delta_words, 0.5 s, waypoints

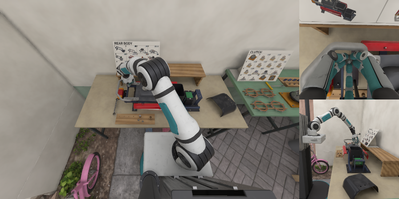R -188 709 657, 0 93 38, 60 30 -74, 20, tips 0 -18 146, 17 -6 146, 11 14 146, -11 15 146, -18 -6 147. Base. Head 0 57. Camera 906, 0 84 54, 100 0 0

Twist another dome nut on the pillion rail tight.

R right 0 tipaway 0 close 10t500506500i495501500m496496500r503496500l507502500 B500500500
